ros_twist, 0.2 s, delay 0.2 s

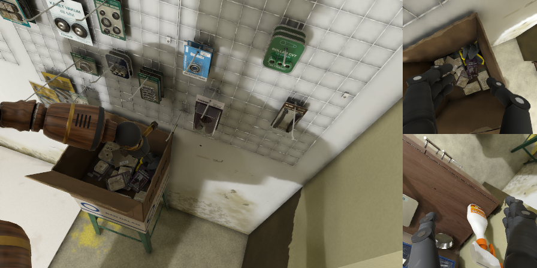R 699 -237 1114, 0 0 -100, 0 100 0, 126, tips 0 -75 145, 23 74 147, 0 74 147, -23 74 147. L 409 579 970, 19 26 -95, 43 -89 -16, 64, tips 0 42 145, 23 -40 147, 0 -40 147, -23 -40 146. Camera 322 77 1884, 29 47 -83, 93 -35 13

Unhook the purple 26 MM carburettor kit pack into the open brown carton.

right_twist: {linear: {x: 0.000, y: 0.000, z: 0.000}, angular: {x: 0.00, y: 0.00, z: 0.00}}
right_gripper: {position: 0.126}
right_thumb: {thumb_x: 0.000, thumb_y: 0.000, thumb_z: 0.000}
right_index: {index_x: 0.000, index_y: 0.000, index_z: 0.000}
right_middle: {middle_x: 0.000, middle_y: 0.000, middle_z: 0.000}
right_ring: {ring_x: 0.000, ring_y: 0.000, ring_z: 0.000}
left_twist: {linear: {x: 0.000, y: 0.000, z: 0.000}, angular: {x: 0.00, y: 0.00, z: 0.00}}
left_gripper: {position: 0.064}
left_thumb: {thumb_x: 0.000, thumb_y: 0.000, thumb_z: 0.000}
left_index: {index_x: 0.000, index_y: 0.000, index_z: 0.000}
left_middle: {middle_x: 0.000, middle_y: 0.000, middle_z: 0.000}
left_ring: {ring_x: 0.000, ring_y: 0.000, ring_z: 0.000}
